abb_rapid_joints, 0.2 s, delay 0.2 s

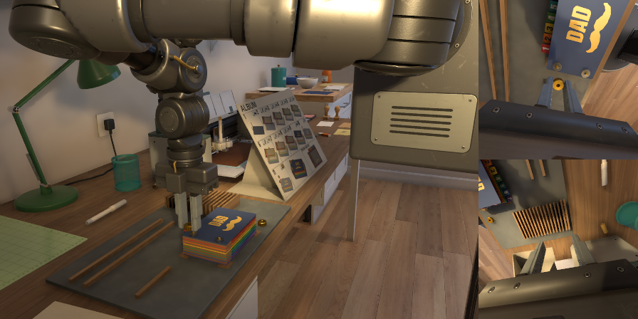R joints 110 -3 -131 66 -58 35 68, 623 -71 201, 0 0 -100, 100 7 0, 50. L joints 96 24 -114 120 -69 -6 97, 430 171 95, 0 0 -100, -100 -7 0, 19. Torso joints 709. Base. Camera 9 701 422, 48 -83 -29, -87 -49 -2
T_ROB_R: MoveAbsJ [110.3,-3.3,-130.9,66.1,-58.2,35.1,68.1], vmax, fine, tool0;
T_ROB_R: g_MoveTo 50.0;
T_ROB_L: MoveAbsJ [95.7,23.8,-113.9,119.5,-68.6,-6.1,97.4], vmax, fine, tool0;
T_ROB_L: g_MoveTo 19.4;
Set_torso [709.3];
Set_base [0.0,0.0,0.0];

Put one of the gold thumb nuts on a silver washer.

T_ROB_R: MoveAbsJ [110.1,-3.4,-131.0,66.0,-58.1,34.9,68.1], vmax, fine, tool0;
T_ROB_L: MoveAbsJ [93.1,19.0,-114.0,127.0,-69.5,-11.1,109.2], vmax, fine, tool0;
T_ROB_L: g_MoveTo 9.5;
Set_torso [711.4];
Set_base [0.1,0.0,0.0];
